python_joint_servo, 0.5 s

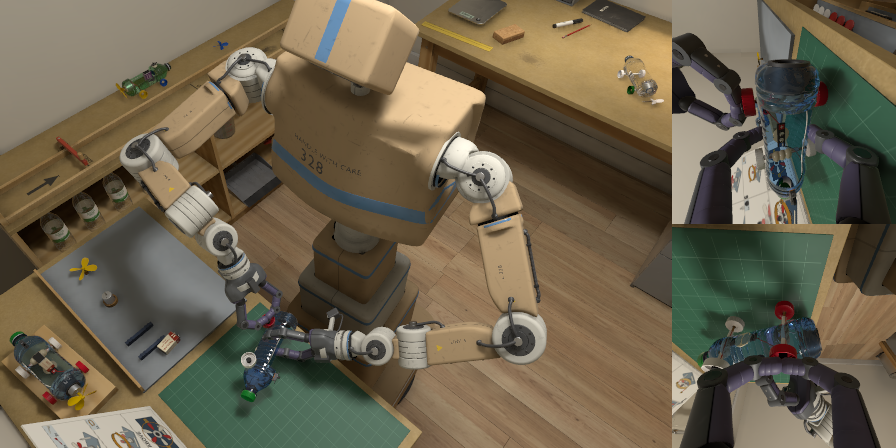R joints 77 16 -78 98 -69 -11 -6, 377 12 89, 7 50 -86, -99 14 0, 0, tips 0 -9 127, 0 3 127. L joints 47 44 -90 104 5 0 49, 405 40 56, 42 -87 -28, -9 27 -96, 45, tips 0 33 146, 0 -28 146. Torso joints 538. Base. Camera 710 410 1087, -50 -34 -79, -56 83 0
right.servo_j([1.336, 0.274, -1.355, 1.713, -1.210, -0.188, -0.113])
right.gripper.move(0.000)
right.move_thumb(0.000, -0.009, 0.127)
right.move_index(0.000, 0.003, 0.127)
left.servo_j([0.814, 0.767, -1.575, 1.821, 0.093, -0.002, 0.854])
left.gripper.move(0.045)
left.move_thumb(0.000, 0.033, 0.146)
left.move_index(0.000, -0.028, 0.146)
torso.move(0.538)
base.move(0.000, 0.000, 0.000)

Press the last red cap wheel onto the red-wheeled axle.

right.servo_j([1.312, 0.279, -1.370, 1.699, -1.192, -0.199, -0.141])
right.move_thumb(0.000, 0.009, 0.115)
right.move_index(0.000, -0.023, 0.106)
left.servo_j([0.816, 0.764, -1.574, 1.816, 0.091, 0.000, 0.858])
left.gripper.move(0.030)
left.move_thumb(0.000, 0.016, 0.142)
left.move_index(0.000, -0.005, 0.139)
